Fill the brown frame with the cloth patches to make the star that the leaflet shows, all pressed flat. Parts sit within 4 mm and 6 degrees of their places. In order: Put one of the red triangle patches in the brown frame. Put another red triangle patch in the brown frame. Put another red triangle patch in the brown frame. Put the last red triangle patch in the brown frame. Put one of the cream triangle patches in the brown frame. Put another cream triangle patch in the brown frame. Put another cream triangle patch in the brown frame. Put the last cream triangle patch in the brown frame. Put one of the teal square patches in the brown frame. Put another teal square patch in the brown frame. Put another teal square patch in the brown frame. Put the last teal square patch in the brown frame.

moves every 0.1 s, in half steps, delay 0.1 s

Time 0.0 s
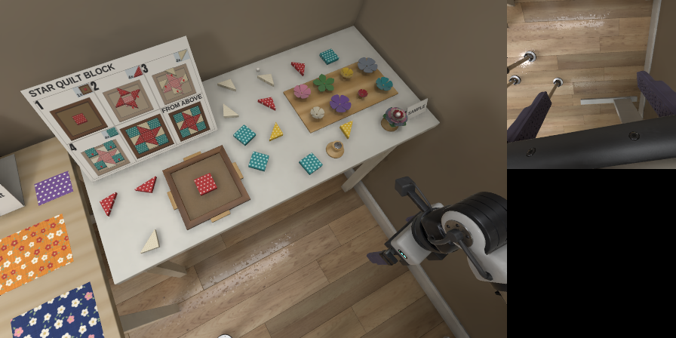C567 R573644272500600507579495562110e604600183

hold
B504500500
B514499500
B529497500
B543496500
B553495500
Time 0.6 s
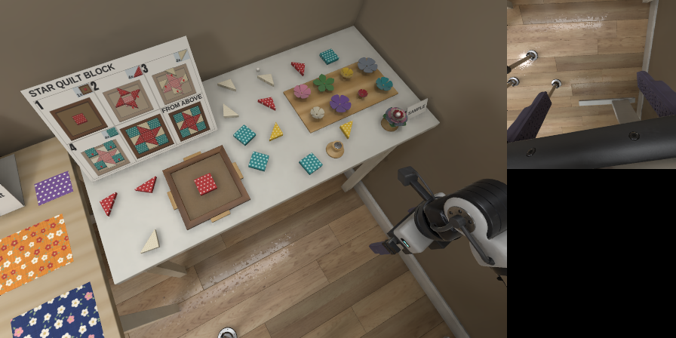C567 R576644278501600507578495562110e606600189

B560495500
B562495500
B561495500
B556495500
B547495500
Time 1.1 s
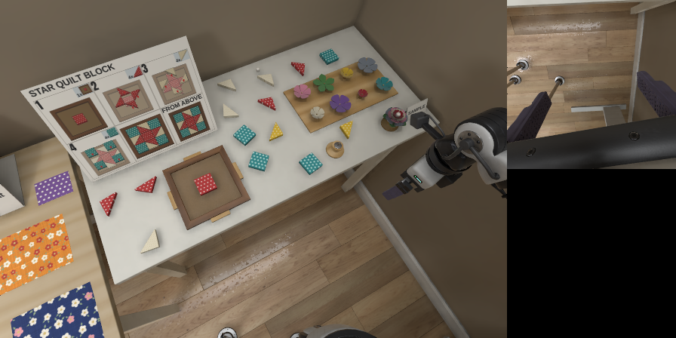C567 R589644308500600507579495562110e618600217

B535497500
B521498500
B509498500
B507493500
B514485500
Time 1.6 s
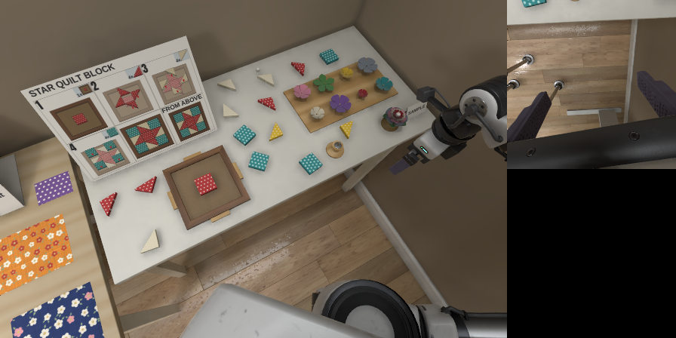C567 R594644320500600507578495562110e625600232

B525475500
B533468500
B537465499
B537465499
B533468500
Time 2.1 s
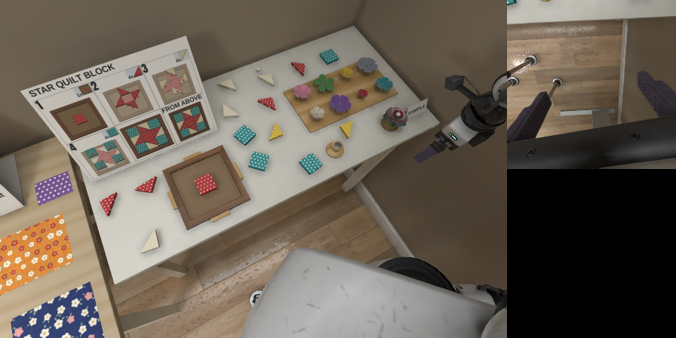C567 R613644330500600507579495562110e641600240

B526474500
B517483500
hold
hold
hold
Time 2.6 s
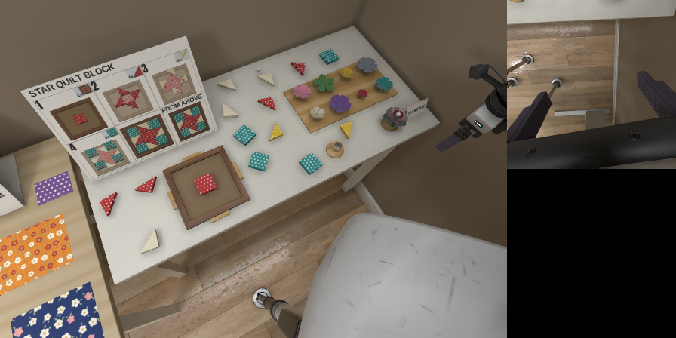C567 R625644336500600507579496562110e656600248

hold
hold
hold
hold
R495516507502500500460
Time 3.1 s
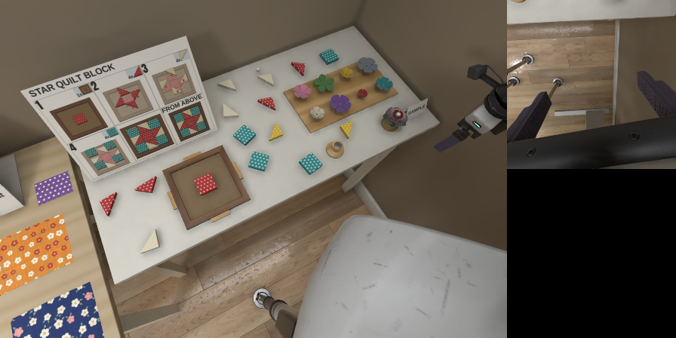C567 R625644336500600507579495562110e655600248

R487534518502500502460
R469546539505500505460
R451546560509500508500
R438542576512500510500
R432536586514502513460
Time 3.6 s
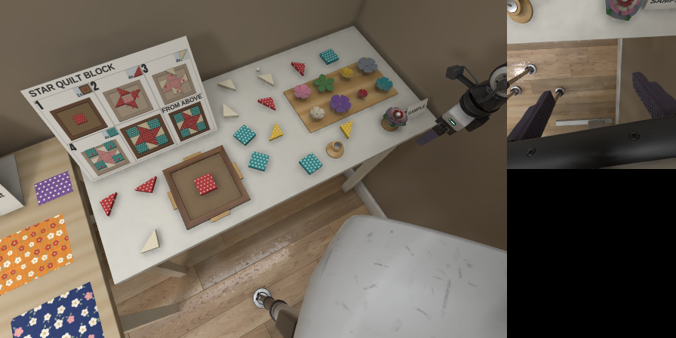C567 R617654346496599511579496561092e656604255

R429532591514502513474
R427528593514500511500
R425526592514500511500
R427524593514500513500
R427522593514500513500
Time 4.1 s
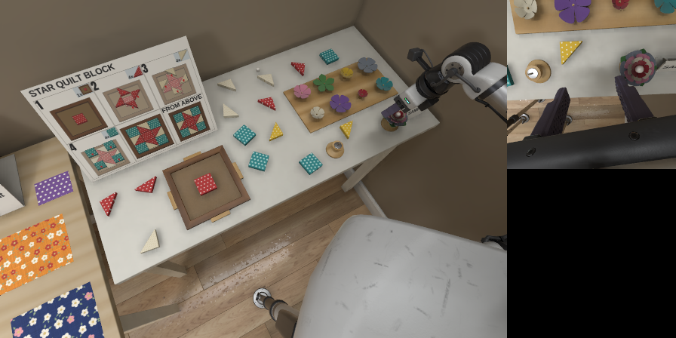C567 R598662369486596523580497560058e654611276

R426522595514502511500
R426522595516502511500
R427520593516500513500
R427520593516500513500
R426520595514502513500
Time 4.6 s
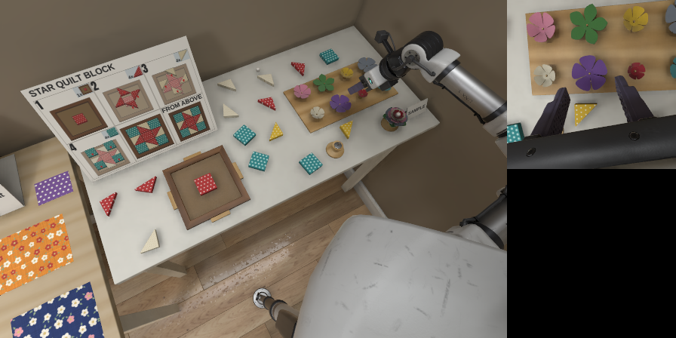C567 R579667394476591534580499560058e645618297

R426520595514502513500
R426520595516500511500
R427520593516500511500
R429522591516500511500
R437522582514500511500
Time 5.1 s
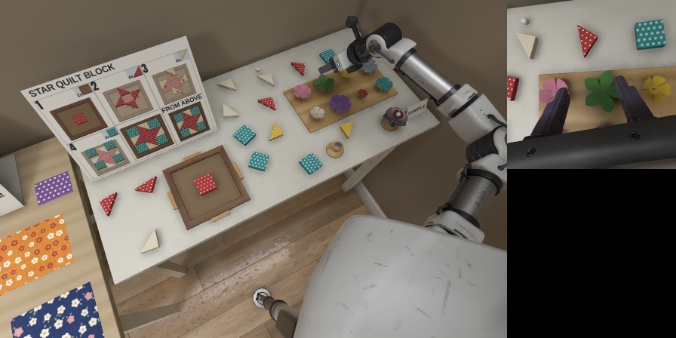C567 R560673418467583545580500559058e631626315

R447520570512502510500
R462516552509502508500
R473516536508500503500
R487508518
R497504506
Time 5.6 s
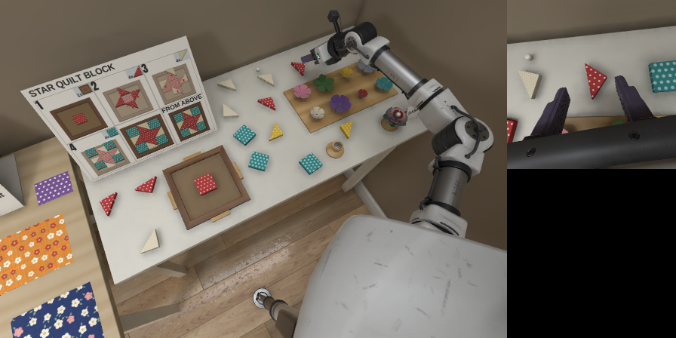C567 R548678433462577551580500559058e618633325

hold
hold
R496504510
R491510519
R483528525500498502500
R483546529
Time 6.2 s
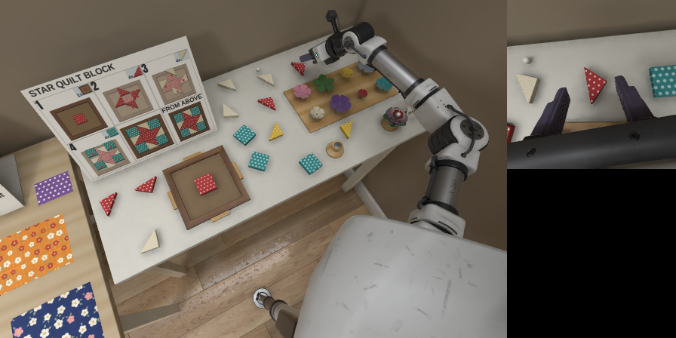C567 R548679435462577552580500559058e616634326

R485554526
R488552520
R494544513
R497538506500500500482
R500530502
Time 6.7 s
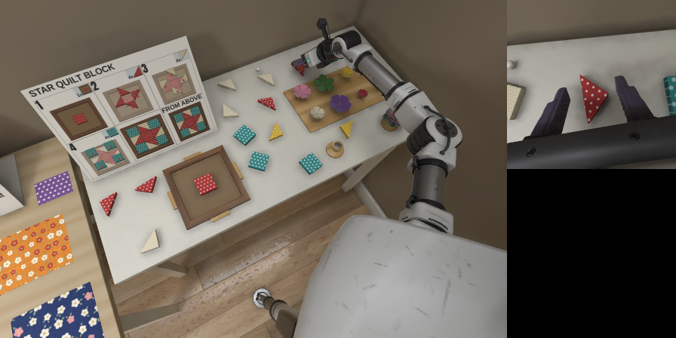C567 R544692441461577551580500560058e608641330

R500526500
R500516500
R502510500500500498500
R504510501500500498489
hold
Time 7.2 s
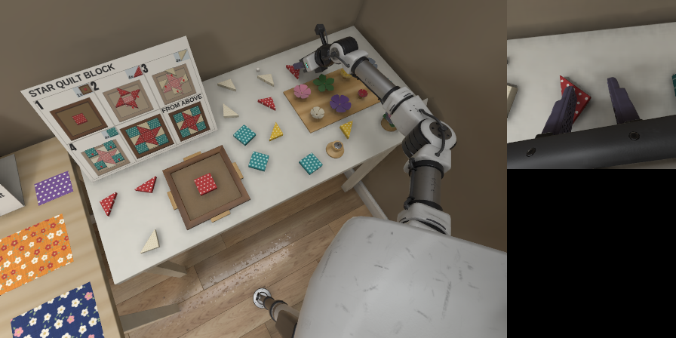C567 R544696441461576551580501560041e607644330

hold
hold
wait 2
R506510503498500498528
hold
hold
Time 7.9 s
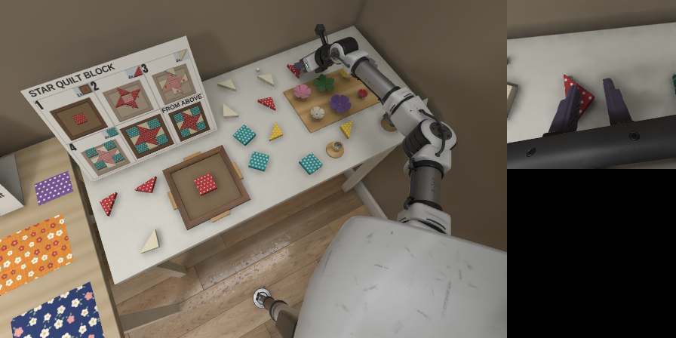C567 R544696441460576551579501561030e607644330

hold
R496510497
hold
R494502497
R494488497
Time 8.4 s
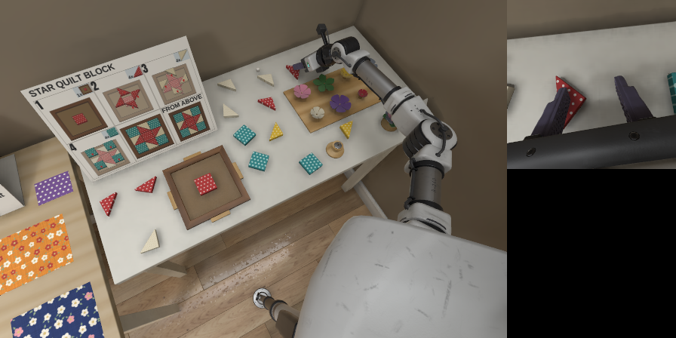C567 R545696441461576551580501560058e607644330

R501470496500500498500
R508450489
R513456486
hold
R500498498
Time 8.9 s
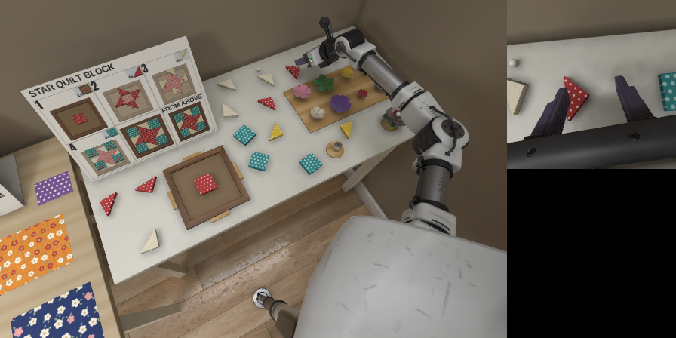C567 R546688439461576552580500560058e611639329

hold
hold
R490492496500502500500
R479492492500504500500
R468508488500506500500
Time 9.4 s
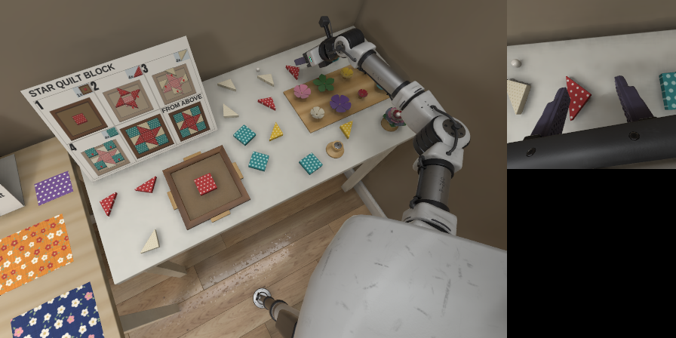C567 R544687438462577552580500559058e611639329

R468530488500506500500
R475540492
R488538498500502500483
R498532500
R502528500
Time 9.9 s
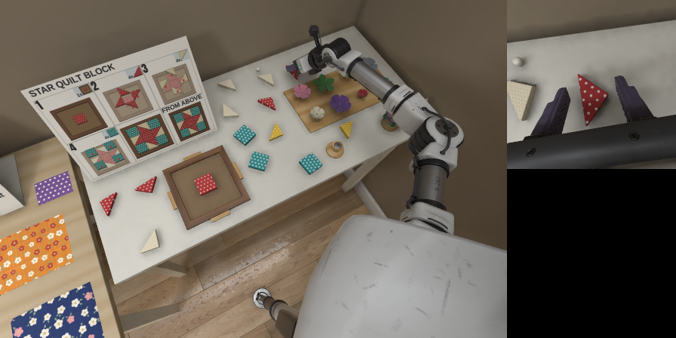C567 R538695436464577553582500557058e609640329

R502516500
R500506500
hold
R500500498500500500489
hold
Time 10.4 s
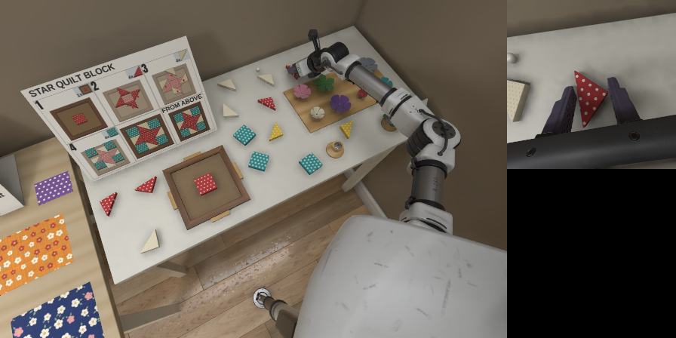C567 R539698436464577553582500557037e608642329

R500500500
hold
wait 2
R498482498500500500490
R493462495500502500500
R476444484500506500500
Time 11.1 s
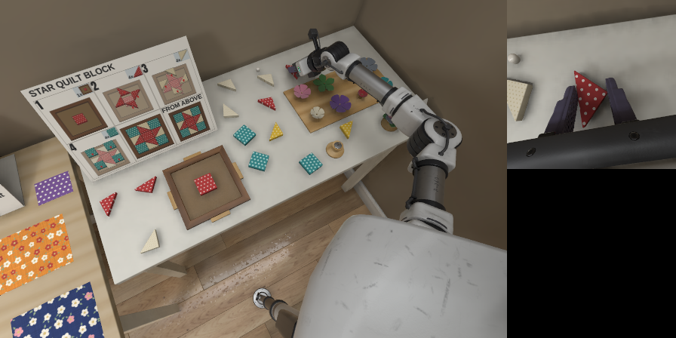C567 R538695436464577553582500557037e609642329

R457438470500510500500
R437446456500514500500
R425458444500518500500
R420470435500520500500e478474512
R419476431500520500500e474484512
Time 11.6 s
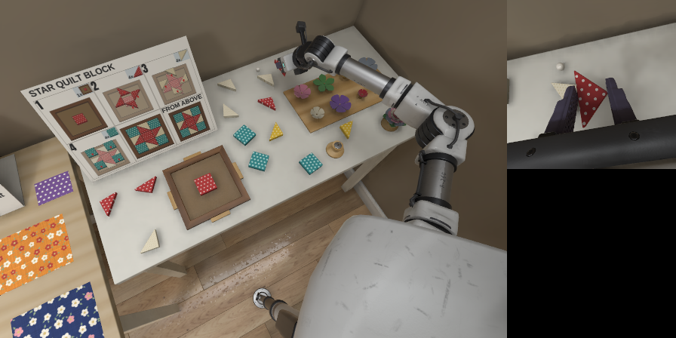C567 R524682425470576557589500546036e608632330

R419484427500520500500e465484516
R424486424500520500500e458484517
R427490420500520500500
R427492418500520500500
R429496416498520500500
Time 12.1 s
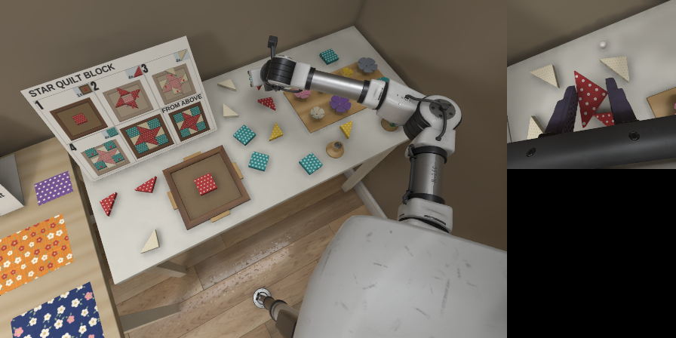C567 R503678405481576562596500529036e600628334

R432496415498520500500
R434498411500520500500
R437498408500520500500
R441500408500518500500
R443500407500518500500
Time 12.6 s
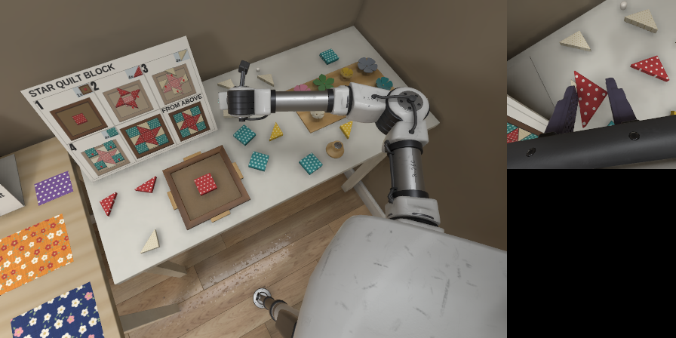C567 R486677382492576564599500512036e583627338

R444502405500518498500
R446502403500518498500
R449504400500518500500
R453504400500518500500
R455506401498518500500
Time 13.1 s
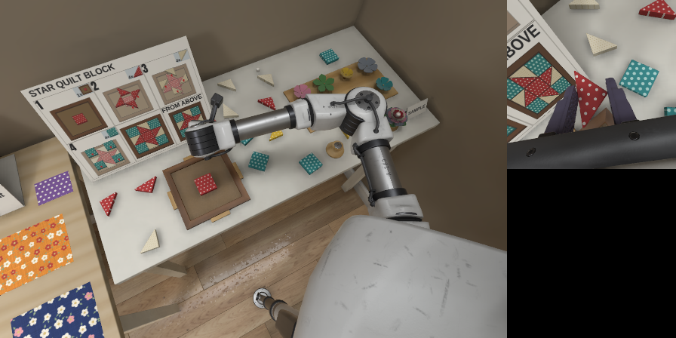C567 R472678356503576565600500495036e561628339

R455508399498518500500
R457510397500518500500
R461512398500516500500
R463516396500516500500e401388452
R465520398500516500500e393310428
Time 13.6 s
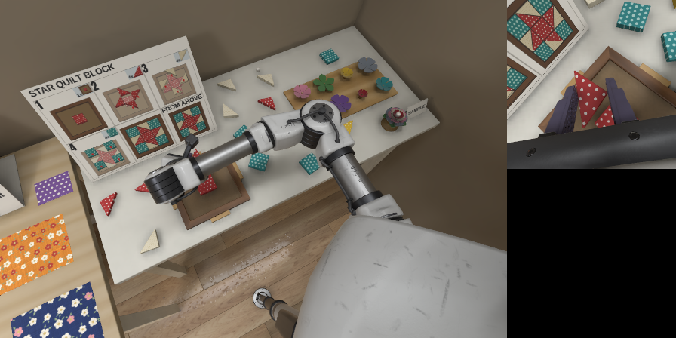C567 R460681329513577562598500480036e537633333

R473520414500516500500e409376429
R478532427496512499500e436474448
R485532457498508500500e459502470
R492532476
R496522487
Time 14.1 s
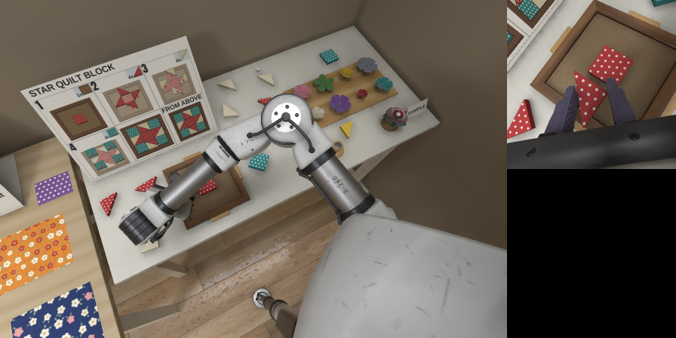C567 R454688311520576561595500470036e515609319

R498508498
hold
hold
R515508509500500500504
R527516517
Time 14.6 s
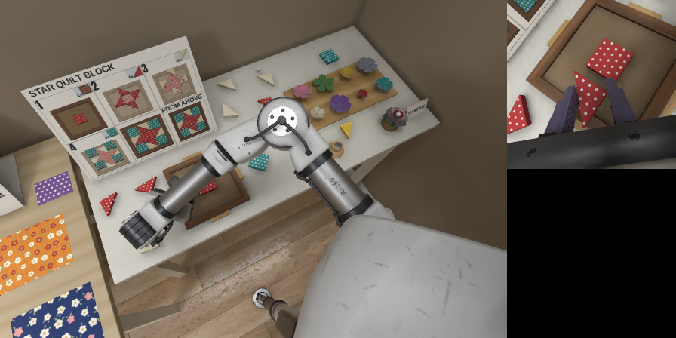C567 R454690310520577561595500470036e514611318

R522516516
R507512505
R500512500
R500512500
R502512500
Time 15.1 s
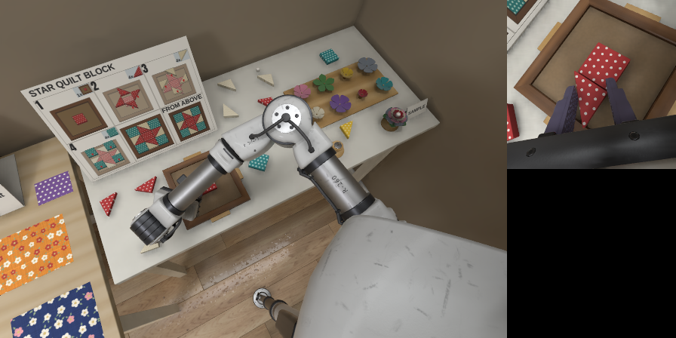C567 R458693313520576561595500470037e517612320

R504508501500500500510
R502504500500500500507
hold
hold
hold
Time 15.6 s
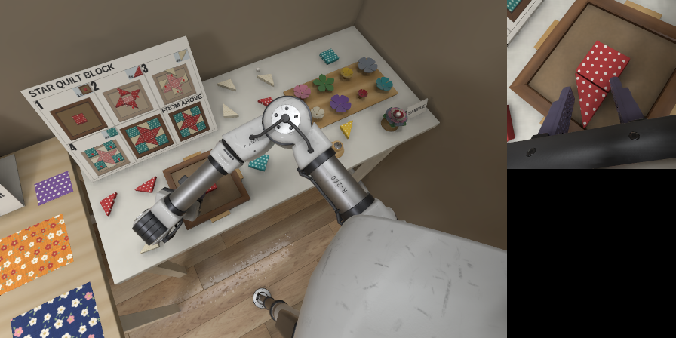C567 R458695313520577561595500470044e517613321

hold
hold
R498496502500500500470
R494492501
R496492501
R498498500
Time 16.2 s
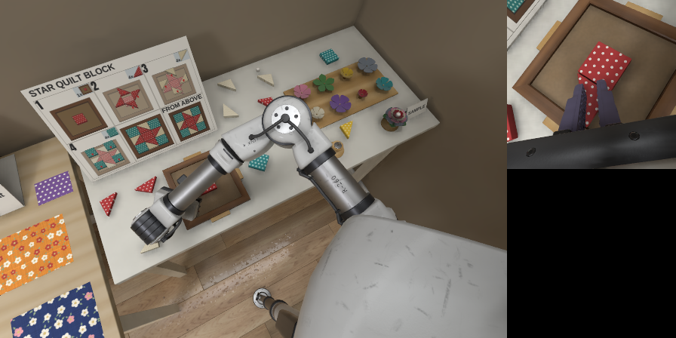C567 R457694313520577561595500470014e516613320

R500508500
R500514500
R500510500
hold
hold
R494488499500496500540
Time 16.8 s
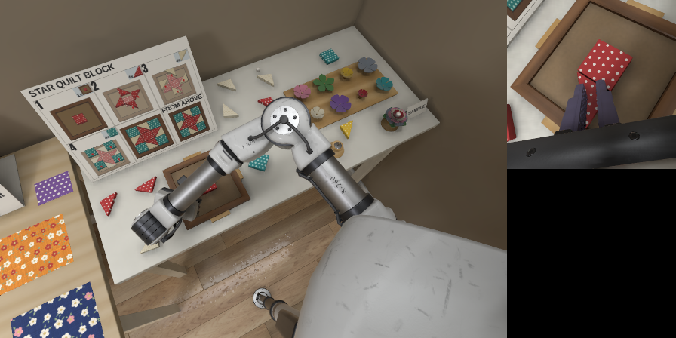C567 R457695313520576561595500470014e516613320

R484472499502492500540
R462462495504484499540
R441466492506474499540
R424474491508468499536
R420482492508466499500
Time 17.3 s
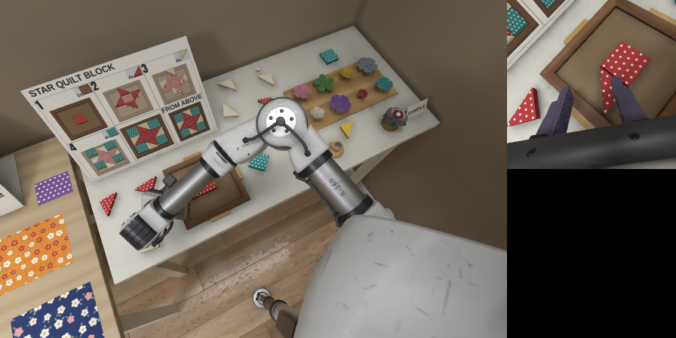C567 R448688312511574566599500484057e513610317

R420490492508464499500
R421494490510464500500
R419496490510464502500
R417498489508464503500
R419500490508464503500
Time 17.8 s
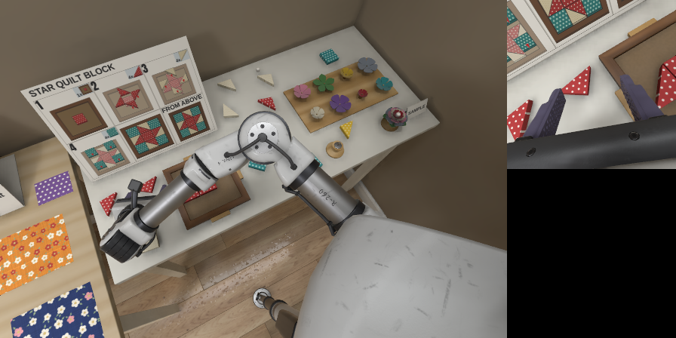C567 R426686310489568572599500516071e505609310

R421500490510464504500
R419500490510462504500e481502478
R419502490508464503500
R423504488507466505500
R431506490507468505500
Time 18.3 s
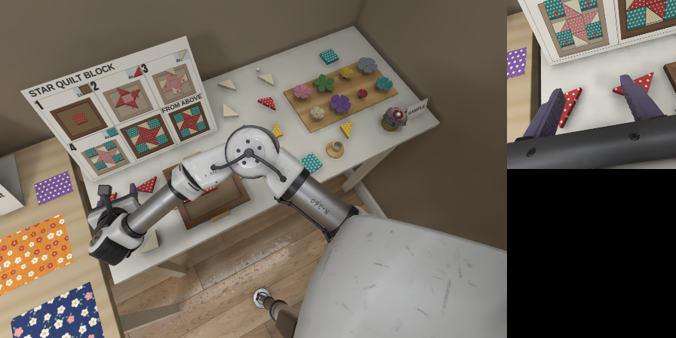C567 R405686307464562570589500546071e500611304

R445510492505474505500
R462514495502482502500
R480512497502490502500
hold
hold
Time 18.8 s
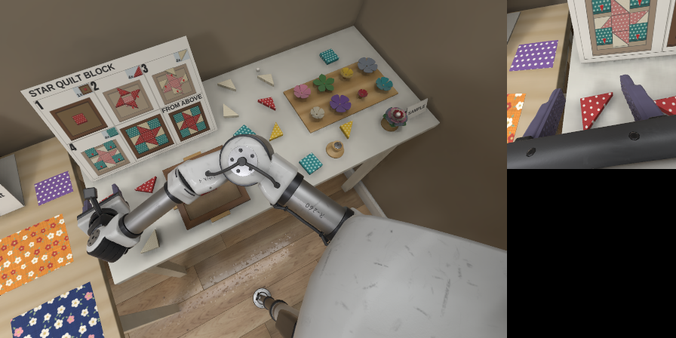C567 R394688305451558565580500560071e498615302

hold
R497514508
R492528513
R492536513
R494534509500500500484
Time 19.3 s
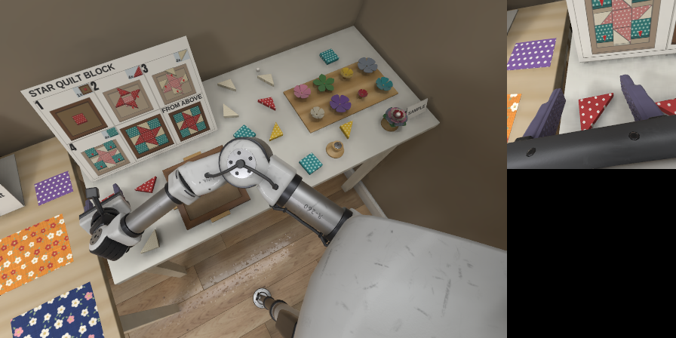C567 R393692307451558565580500560071e497617302

R497528504
R500522500
hold
R500504500
hold
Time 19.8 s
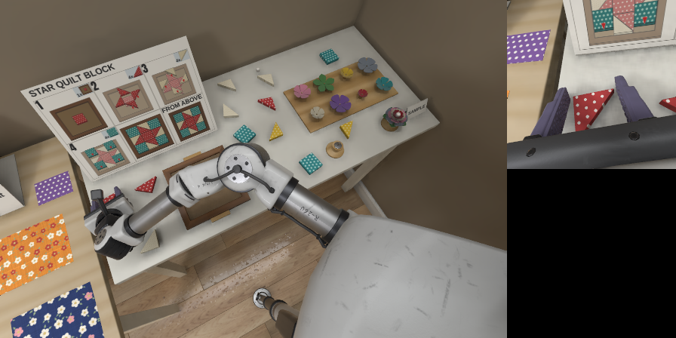C567 R393697308451558565580500560055e496622301

R500500500498500500489
hold
R500500500500500500500
hold
hold
R500500500500500500504
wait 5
R506484501500500500490e500482500
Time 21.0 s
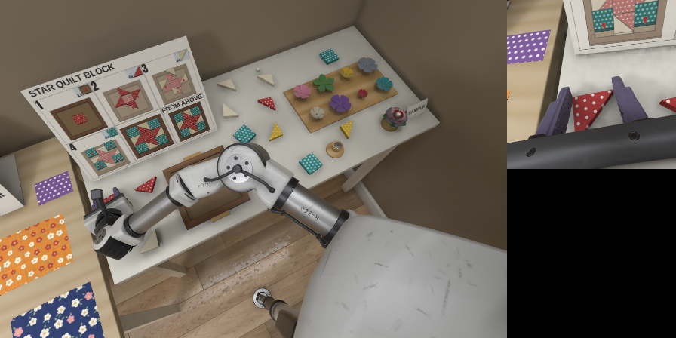C567 R393697308451559565580500560051e496622301

R513468504
R534458512500502500500
R555460520500504500500
R577466526500506500500
R592474528500506498500
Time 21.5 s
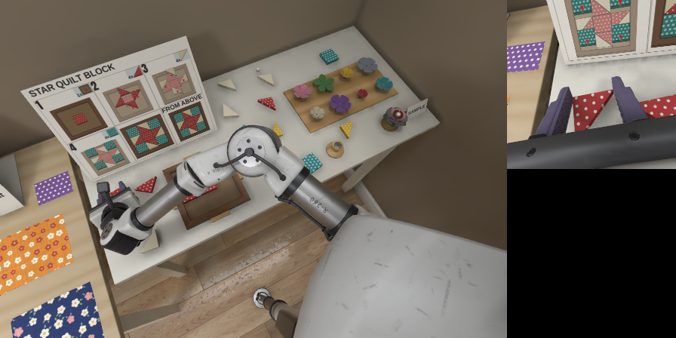C567 R400690310452558565580500559051e501614306

R600482530500506498500e561450545
R602490532500506500500e563458544
R602496532500506500500e571490555
R602498532500508500500e575498556
R602498532500508500500e572486543
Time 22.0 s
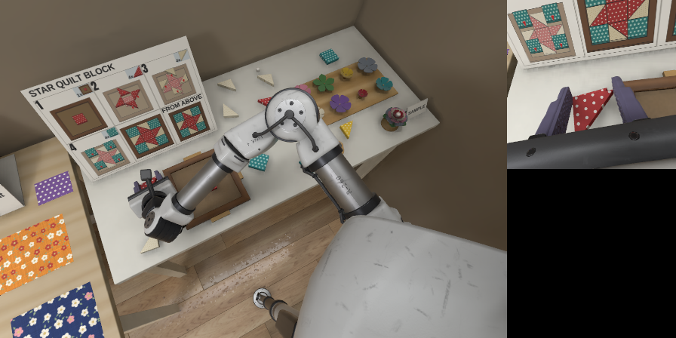C567 R428685318455559568583500555051e518604319

R602498532500506500500
R602502532500506498500e580496541
R602504532500506498500e586510542
R600508532500506500500e582504533
R596508531500506500500
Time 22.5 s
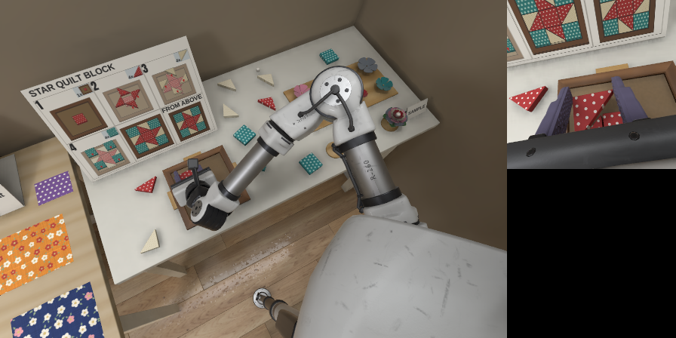C567 R452685326459559570586500551051e538603330

R585512527500506500500
R569516522500506500500
R546522514
R529522509e515506505
R512516502
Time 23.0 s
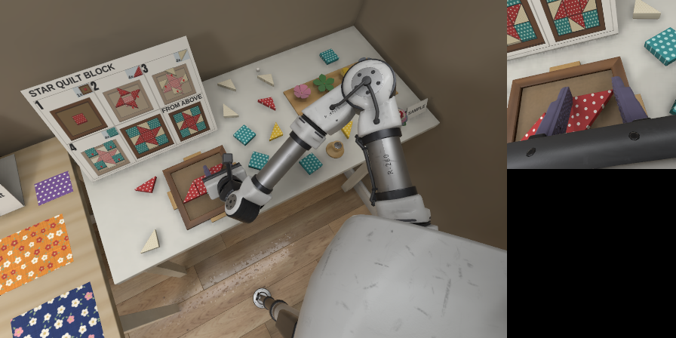C567 R472689332462559571588500547051e554603334

R504506501
hold
hold
R500504502500500500504
R500510502
R500514500
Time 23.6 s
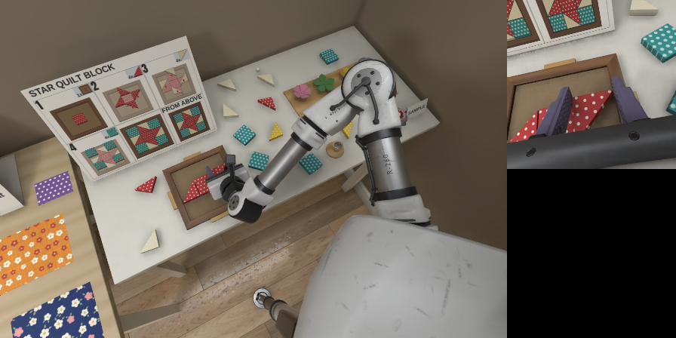C567 R474691332462559571588500547051e555604335

R498514500
R498512498
R498508498500500500510
R498504500500500500507
hold
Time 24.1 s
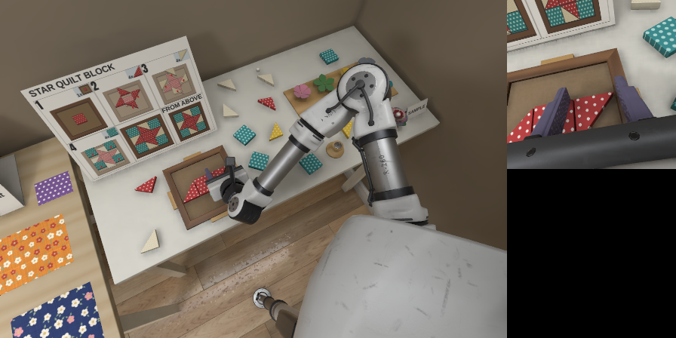C567 R473694332462559572588500547061e553606335

R500500500
hold
hold
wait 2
R499494482500500500460
R496490467500500500460e479496494
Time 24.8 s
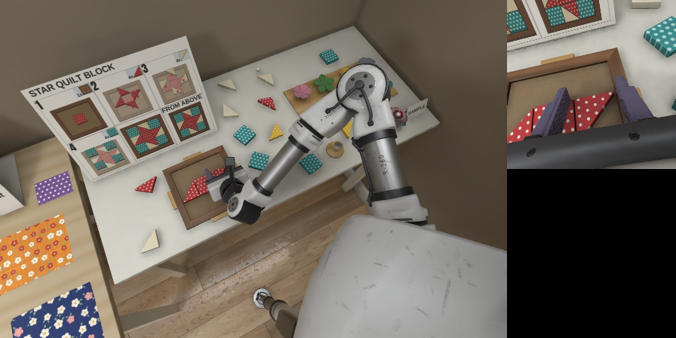C567 R473694332462559571588500547058e553607335

R497492473500500500460
R497498491
R500508500500500500469
R500514500
R500512500
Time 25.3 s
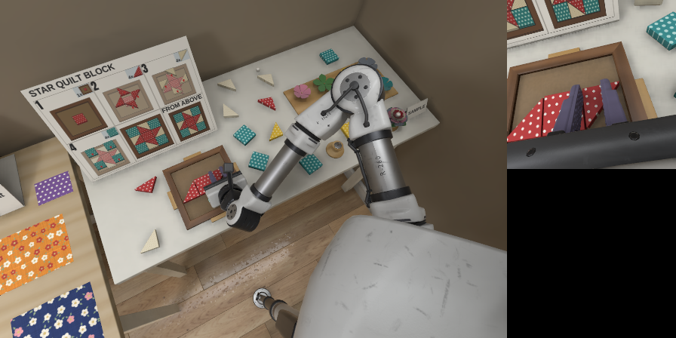C567 R473694328462559571588500547018e550607335

hold
hold
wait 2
R505488507500500500540
R511472518500502500540
R521462540500504500540
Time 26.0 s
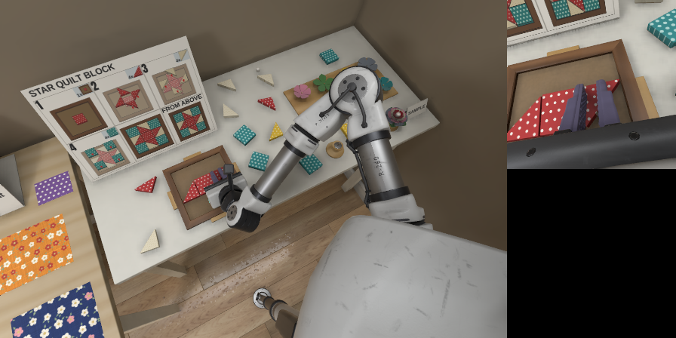C567 R473694328462558572588500547014e551607335

R534464563498506500540e578482506
R544474583498508500540e596488507
R550484594500508500540e593490502
R552488598500508500529e597508501
R553492601500508500500
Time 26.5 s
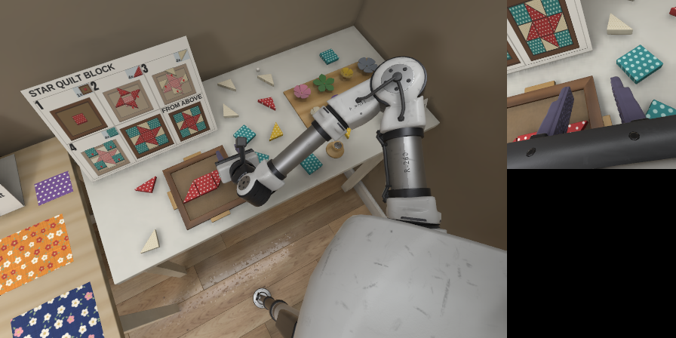C567 R482686345466559573591500542056e570602335

R555496601500508500500
R554496599502508500500e555492487
R552498598500510500500e551496489
R552500598500510500500e558522492
R554502599500508500500
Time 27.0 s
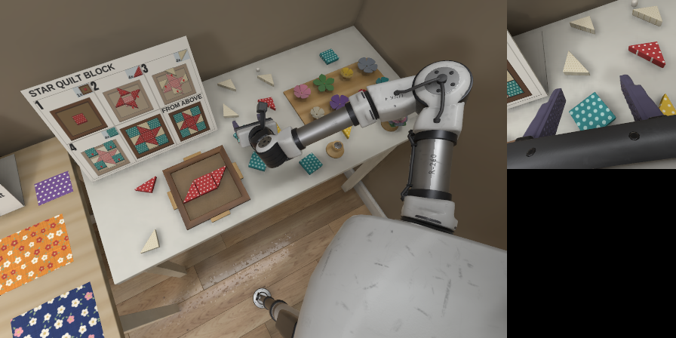C567 R496685372472559576594500535071e589602333

R552504597500508500500
R546504585500508500500e523506494
R538508572500506500500e515504497
R529510552500504500500e508508499
R520512536500504500500e506510501
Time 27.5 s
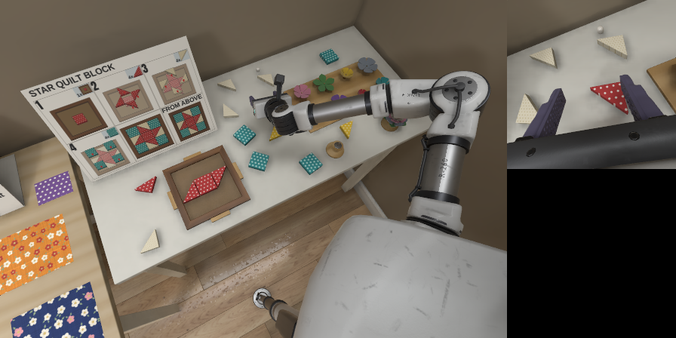C567 R509686395477559578596500528071e599607332

R509510518e500508502
hold
hold
hold
hold
R497512506
